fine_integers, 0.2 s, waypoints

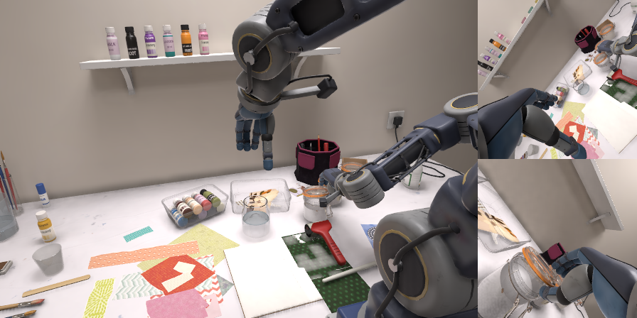R 705 -3 845, 53 -12 -84, 85 -4 53, 35, tips 13 16 104, 17 63 105, 3 63 105, -10 64 102. L 447 288 1099, 0 0 -100, -100 0 0, 81, tips 13 10 103, 18 -89 104, 3 -89 105, -11 -90 102. Camera -9 422 1286, 91 -19 -38, -22 -97 -5
70463,-348,84477,19325,17922,4304,3496,1259,1558,10447,1748,6311,10535,318,6317,10502,-1050,6405,10236,44709,28845,109908,22205,-22201,-21,8060,1259,1027,10332,1776,-8897,10428,337,-8946,10526,-1057,-9012,10209

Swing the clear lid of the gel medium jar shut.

70132,-437,83953,19281,17878,4250,3495,1273,1546,10452,1746,6330,10537,320,6362,10505,-1052,6386,10233,44696,28857,109909,22212,-22207,-7,8060,1259,1027,10332,1776,-8897,10428,337,-8946,10526,-1057,-9012,10209
